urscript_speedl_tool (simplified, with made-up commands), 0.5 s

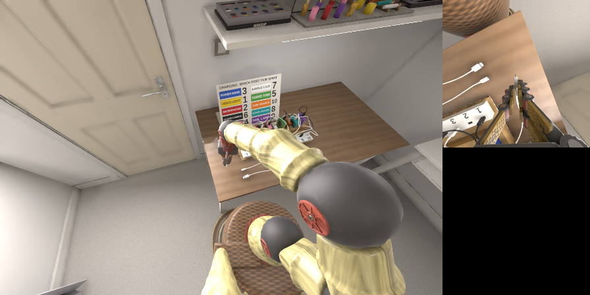R 33 736 349, 0 100 0, -100 0 10, 6. Base. Camera 816, 0 86 51, 100 0 0

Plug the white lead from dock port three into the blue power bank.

speedl(in_tool([-0.040, -0.038, -0.063, -0.01, -0.05, -1.26]), a=5)
rq_move(255)
set_base([0.000, 0.000, 0.000])
